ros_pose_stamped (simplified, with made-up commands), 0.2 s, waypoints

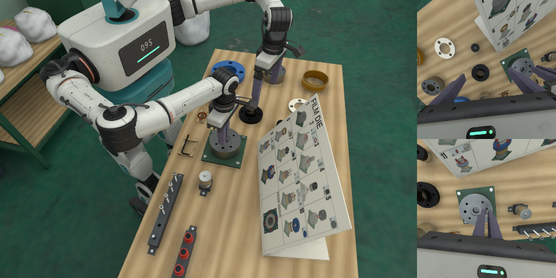R 441 -4 107, 0 0 -100, 10 -100 0, 8. L 480 200 198, 0 0 -100, 0 -100 0, 128. Base. Camera 733 -473 824, -37 49 -79, 82 58 -3
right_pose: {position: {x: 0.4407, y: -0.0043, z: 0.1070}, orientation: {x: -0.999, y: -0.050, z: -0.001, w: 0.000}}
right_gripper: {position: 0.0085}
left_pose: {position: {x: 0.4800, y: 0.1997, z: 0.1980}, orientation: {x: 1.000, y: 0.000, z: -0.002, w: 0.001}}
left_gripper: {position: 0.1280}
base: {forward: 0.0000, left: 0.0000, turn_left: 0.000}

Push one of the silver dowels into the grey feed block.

right_pose: {position: {x: 0.4419, y: -0.0048, z: 0.0985}, orientation: {x: -0.999, y: -0.050, z: -0.001, w: -0.003}}
right_gripper: {position: 0.0003}
